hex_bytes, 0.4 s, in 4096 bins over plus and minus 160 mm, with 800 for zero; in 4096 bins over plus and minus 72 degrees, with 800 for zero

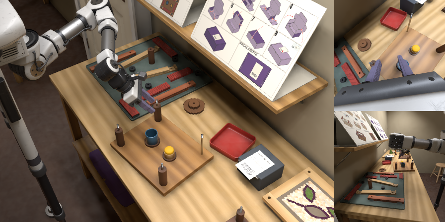R -104 1039 1082, 62 79 1, 3 -1 -100, 46. Base. Camera 2018, -3 70 71, 100 4 0

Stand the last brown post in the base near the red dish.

77934E8898A27AF72894C800800800
